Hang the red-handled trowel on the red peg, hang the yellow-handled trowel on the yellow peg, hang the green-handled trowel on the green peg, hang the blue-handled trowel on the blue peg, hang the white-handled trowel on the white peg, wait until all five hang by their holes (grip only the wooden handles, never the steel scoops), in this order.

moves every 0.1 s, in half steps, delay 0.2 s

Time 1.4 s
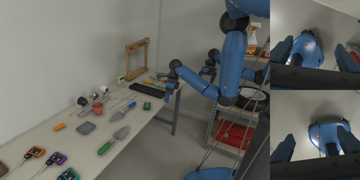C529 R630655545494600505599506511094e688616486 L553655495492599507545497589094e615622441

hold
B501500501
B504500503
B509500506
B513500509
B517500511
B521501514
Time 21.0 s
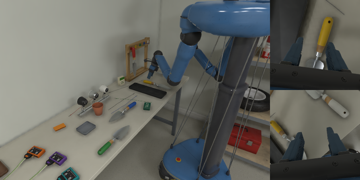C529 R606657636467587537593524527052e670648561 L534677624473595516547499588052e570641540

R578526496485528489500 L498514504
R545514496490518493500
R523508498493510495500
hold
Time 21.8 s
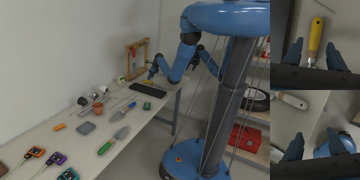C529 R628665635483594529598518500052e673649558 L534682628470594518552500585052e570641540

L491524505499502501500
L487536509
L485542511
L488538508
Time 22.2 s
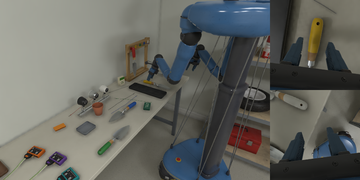C529 R628665635483594529598517500052e673649558 L532687629470594518553501585052e569641541

L490532504501500501500
L493524504
L494518503
L496510501
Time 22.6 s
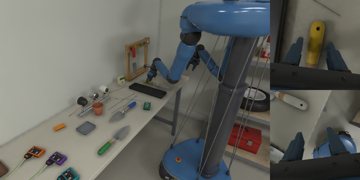C529 R628665635483594529598517500052e673649558 L530694630470593518553501585052e569640542

L499502501
hold
L500500500500502500460
L500500500500502500460
L501500499500500500460
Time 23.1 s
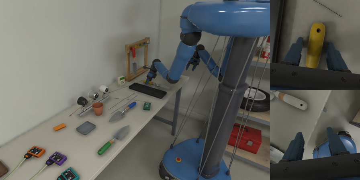C529 R628665635483594529598517500052e673649558 L529696631470593518553500585052e568640543

hold
L500498500500500500460
L500498500500500500471
hold
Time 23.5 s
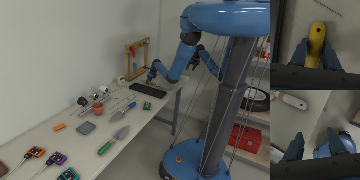C529 R628665635483594529598517500052e673649558 L529696631470593519553501585029e568640542

hold
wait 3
L500490500
L499478501500500500500
L498454504504500504500
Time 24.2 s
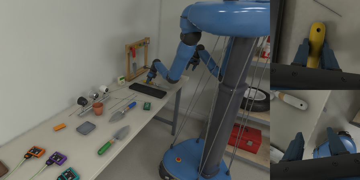C529 R628665635483594529598517500052e673649558 L529696631469593519553501585029e568640542

L497428508508500512500
L495408515513500523500
L493398522520500533500
L493392528525500539500
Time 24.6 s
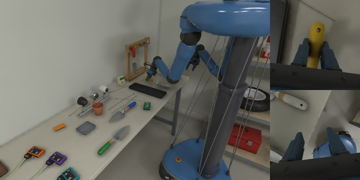C529 R628665635483594529598517500052e673649558 L529683632463590523554500584029e570641541

L493388534528502542500
L496388537529502544500
L497392538529500544500
L500398538528502545500
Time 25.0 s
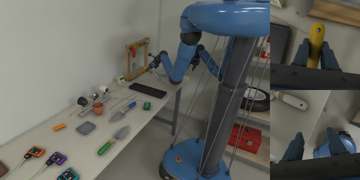C529 R628665635483594529598517500052e673649558 L527659639438568540554500584029e574642540

L499406537527502544500
L497414535528500542500
L494422535529500544500
L492434532529502544500
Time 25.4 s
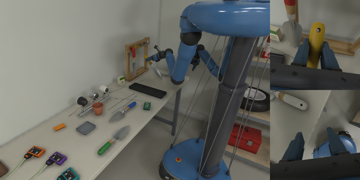C529 R628665635483594529598517500052e673649558 L527637648421533552555500584029e577641541

L489448526529502544500
L486464521527500541500
L487476515523500536500
L493484510516502526500
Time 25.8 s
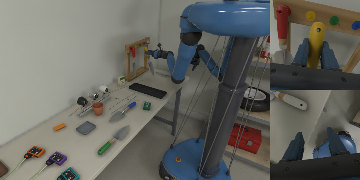C529 R628665635483594529598517500052e673649558 L524624654417493555555500583029e577640544

L496492504508502514500
L497496500503500506500
hold
hold
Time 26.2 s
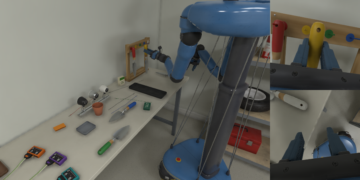C529 R628665635483594529598517500052e673649558 L523621656420474554556501583029e575640545

hold
L495500494
L488502487501500501500
L482502484
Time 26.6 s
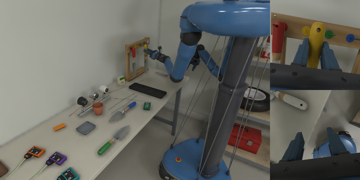C529 R628665635483594529598517500052e673649558 L522621656420474554556501583029e575640545

L480502481503500500500
L481502482
L485502489
L489500497
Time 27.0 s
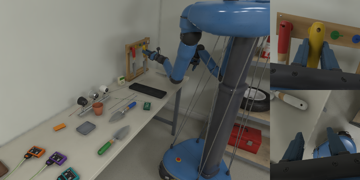C529 R628665635483594529598517500052e673649558 L518622653420473554556500583029e574641542

L492500500
L493498504
L490498507
L488500508
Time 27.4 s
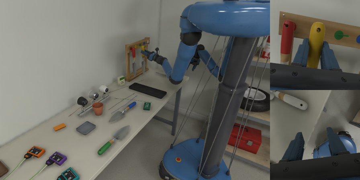C529 R628665635483594529598517500052e673649558 L516622652420473554556500583029e573641542

L485502511
L481500512
L478500515
L475502517
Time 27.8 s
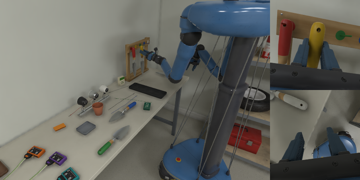C529 R628665635483594529598517500052e673649558 L512623655420473553556500583029e572640544

L472502517
L475500515
L484502512
L491500508
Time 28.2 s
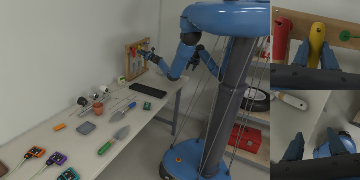C529 R628665635483594529598517500052e673649558 L506623658420473553556500583029e570637549

hold
L499498499
hold
hold
hold
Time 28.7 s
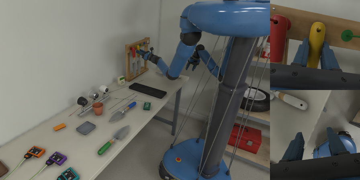C529 R628665635483594529598517500052e673649558 L505624660420473554556500583029e569637550

L500500500500500500523
hold
hold
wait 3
L504500496
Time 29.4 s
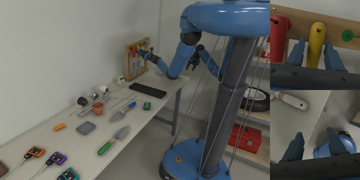C529 R628665635483594529598517500052e673649558 L505624660420473554556500583052e569637550

L512500492
L524500478500500497500
L543502458500498494500
L551508434498496486500
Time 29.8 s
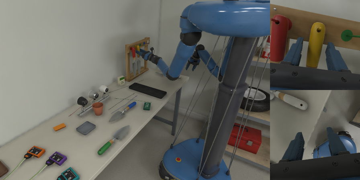C529 R628665635483594529598517500052e673649558 L507624658420473554556500583052e570638547

L546514411497492473500
L532520397496488463500
L514528389496486455500
L499532387496484452500
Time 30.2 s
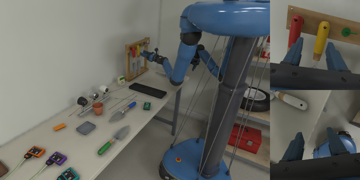C529 R628665635483594529598517500052e673649558 L517626642415487551552493585052e576645531

L486532385496484455500
L476532380496482457500
L471532380497480459500
L465530383499480463500
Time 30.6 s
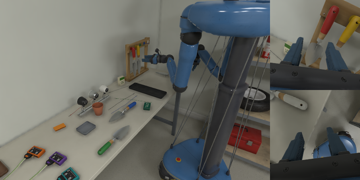C529 R628665635483594529598518500052e673649558 L516633616411520541537480591052e577648515

L462530382499482466500
L461530384498482469500
L458530384498482472500
L458528384498482472500
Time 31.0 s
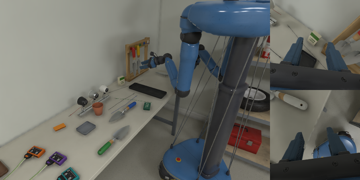C529 R628665635483594529598518501052e673649558 L509640590415544529518473594052e579649503

L458528384498480474500
L458528387498480477500
L455528386498482477500
L455526386498482477500
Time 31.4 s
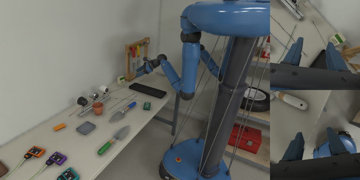C529 R628664635483594529598518500052e673649558 L500646565423561518500472596052e586648496

L458526387498482480500
L458526387496482481500
L456526385496482481500
L456524385498482483500
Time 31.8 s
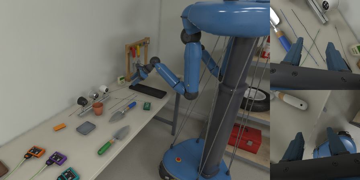C529 R628665635483594529598518500052e673649558 L490652540433573509483474595052e590648500

L456524385498480483500
L458526384498480483500
L458526384496480484500
L459526382496480484500
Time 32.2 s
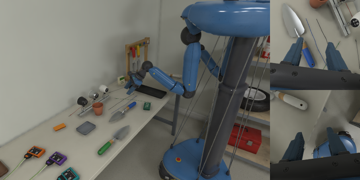C529 R628665635483594529598518500052e673649558 L481658515443582500468478592052e582648505

L461524381496480484500
L461524381498480486500
L462526382498480486500
L464526381496478487500
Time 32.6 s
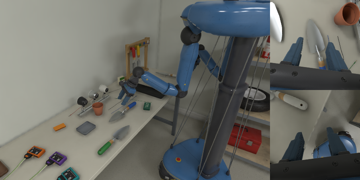C529 R628665635483594529598518500052e673649558 L472664489454588492453483587052e568648504

L467526378496478487500
L468526377496476487500
L469528378495476488500
L469530381495474488500
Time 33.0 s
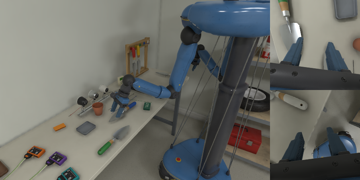C529 R628665635483594529598518501052e673649558 L465670463465592484439490578052e554645496

L473532386496472490500
L480530402498472491500
L487530424497474494500
L492524453496482496500
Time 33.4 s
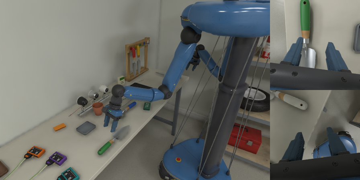C529 R628664635483594529598518501052e673649558 L459677438476594477424497565052e541638486

L497514479
L499506493497496500500
L500502497
hold
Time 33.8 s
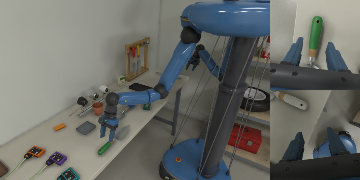C529 R628664635483594529598517500052e673649558 L458682429482595474417500556052e538636483

hold
L494512497
L490526493
L491536490
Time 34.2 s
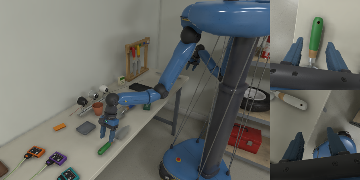C529 R628664635483594529598517500052e673649558 L457683429482595473417500556052e537636483

L491540487
L492536488
L492530491
L495526494
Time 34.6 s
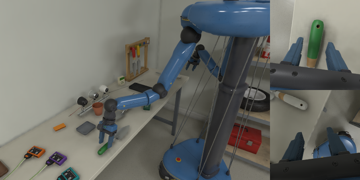C529 R628664635483594529598517500052e673649558 L455691426482595473417500556052e535634481

L497520494
L499510496
hold
hold
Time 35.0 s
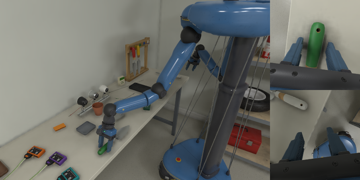C529 R628665635483594529598517500052e673649558 L454696425482595473417500556052e534633480

L500500500500500500460
L500500500500500500460
L500498500500500500460
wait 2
L501500501500500500460
hold
